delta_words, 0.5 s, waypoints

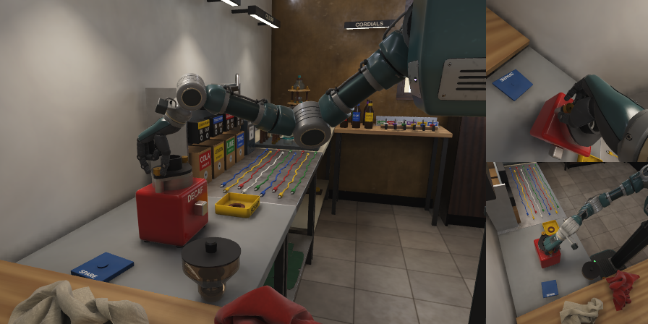R -226 233 851, 0 100 0, -94 0 33, 16, tips 15 24 125, 15 67 125, 7 43 74, -9 40 66, -21 39 60. Base. Camera 1167, 0 25 97, 100 1 0

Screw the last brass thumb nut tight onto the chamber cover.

R right 8 down 1 away 22 tipaway 0 close 2t501502499i500500500m500500499r500500500l500500500 B500500500
